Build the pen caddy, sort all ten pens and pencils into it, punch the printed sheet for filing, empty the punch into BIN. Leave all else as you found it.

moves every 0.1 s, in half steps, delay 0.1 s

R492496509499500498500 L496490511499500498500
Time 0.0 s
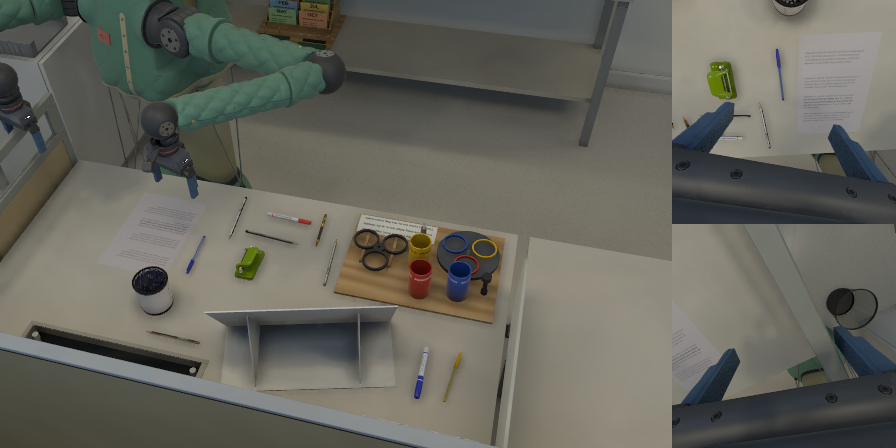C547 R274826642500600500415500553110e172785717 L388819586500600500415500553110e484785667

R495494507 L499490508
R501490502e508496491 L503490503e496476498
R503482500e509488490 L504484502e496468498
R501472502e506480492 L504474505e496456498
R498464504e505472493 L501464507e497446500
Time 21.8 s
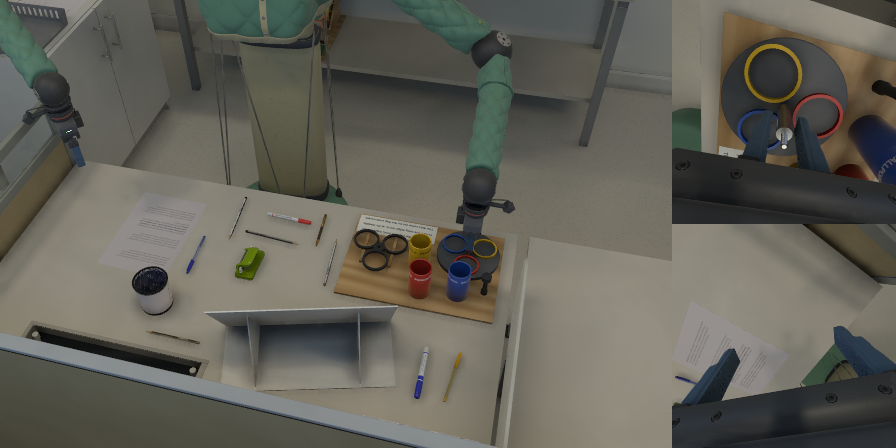C547 R307831637500600500452500588110e239737736 L580869577500600500486500401027e604796700

L500496503499384498500
L500498503499386498500
L498498501500388500500e451560497
L498498501500410500473
L500496503500452497500
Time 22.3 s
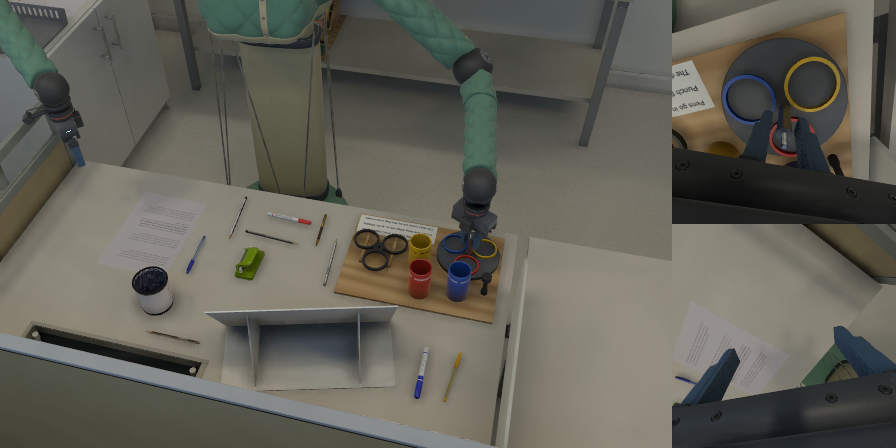C547 R307831637500600500452500588110e239737736 L580869577500600500580500440027e592812704

L500496503
L500498500500500500500
L498498501
hold
hold
hold
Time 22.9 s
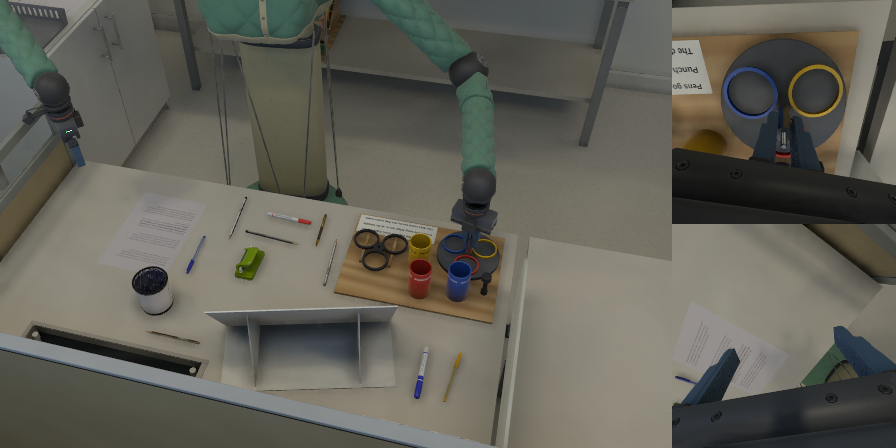C547 R307831637500600500452500588110e239737736 L580869578500600500586500450015e590815704

L498498501500548500500
L498498501500596500500
L500498503500614500500e547438484
L500498503500616500500
L500498503500612500500
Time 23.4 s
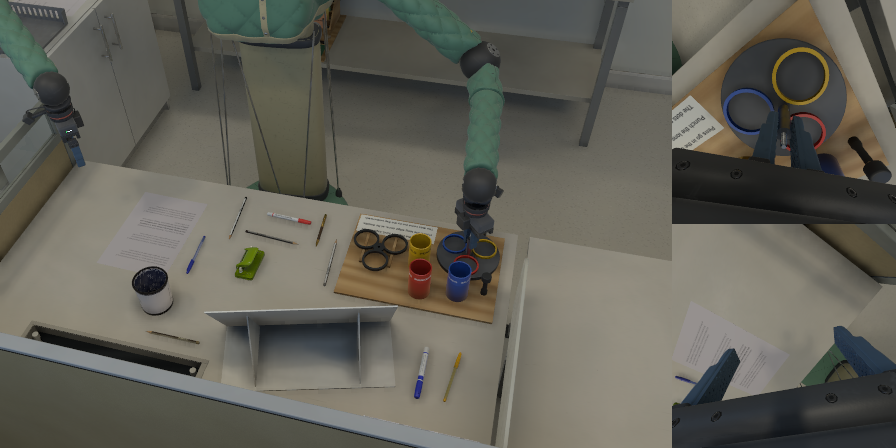C547 R308831637500600500452500588110e239737736 L580869577500600500536500407015e597806703

L500498503500614500500
L498498504500612497500
L498498504500614497500
L498498504500614500500
L498498504500612500500
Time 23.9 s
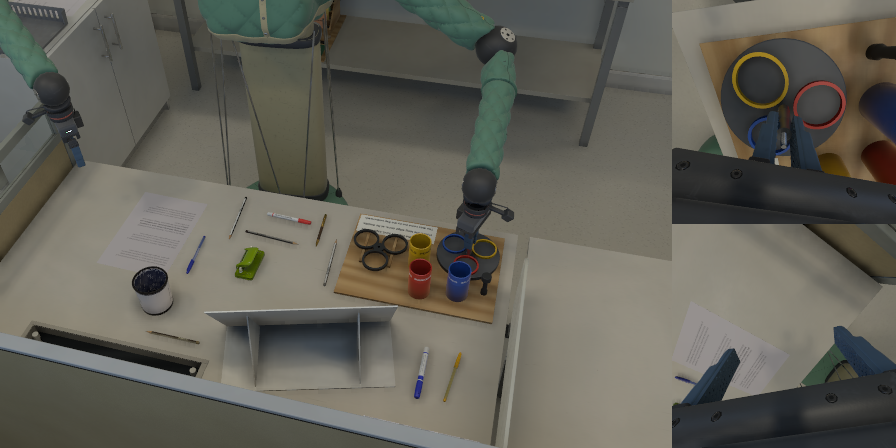C547 R308831636500600500452500588110e239737736 L580869577500600500434500425015e606791699

L498498504499612498500
L498498504500614500500
L499498506500614500500
L501498504499614498500
L501498504499610498500
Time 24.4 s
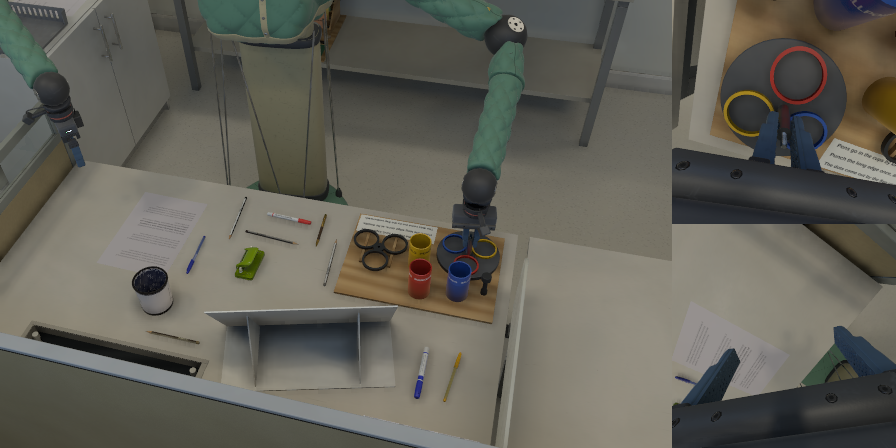C547 R307831636500600500452500588110e239737736 L580869577500600500402500522015e611781696

L501498504499610498500
L501498504500610500500
L501498504500608500500
L501498504499610498500
L503498503499610498500
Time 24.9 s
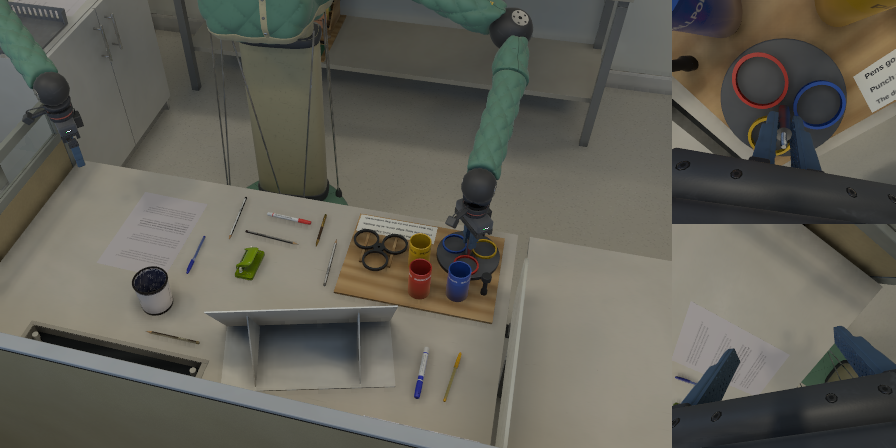C547 R307831637500600500452500588110e239737736 L580869577500600500468500595015e613774693

L503498503500608500500
L503498503499608498500
L503498503499610498500
L503498503500610500500
L501498502500608500500
